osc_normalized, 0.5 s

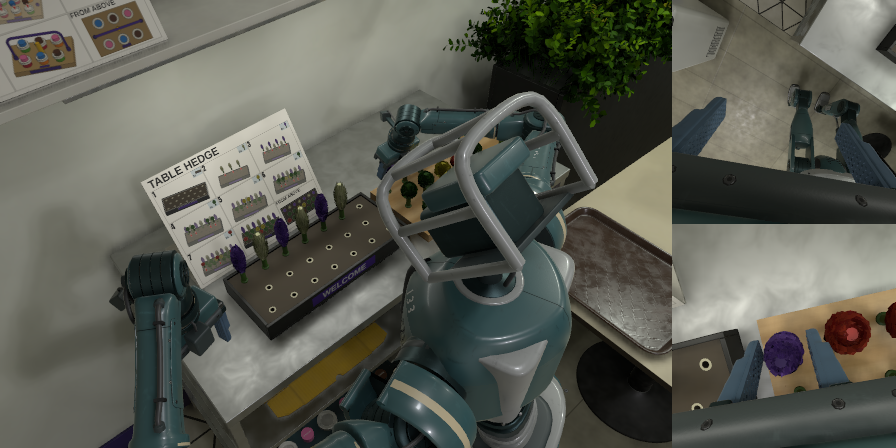R 452 -481 956, 32 -12 -94, -33 -94 1, 44. L 361 297 1183, 1 0 -100, 0 -100 0, 110. Base. Camera -81 519 1897, 41 -57 -71, -84 -53 -6

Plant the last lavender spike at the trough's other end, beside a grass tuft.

[-0.001, 0.000, 0.000, 0.000, 0.000, 0.000, 0.93, 0.000, 0.000, 0.000, 0.000, 0.000, 0.000, -1.00, 0.000, 0.000, 0.000]
